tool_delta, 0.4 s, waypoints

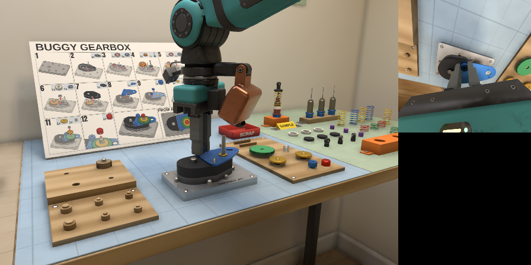R 3 180 570, 0 100 0, 52 0 85, 16. Camera 1044, 0 26 97, 100 0 0

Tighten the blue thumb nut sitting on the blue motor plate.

R500500499500500406515
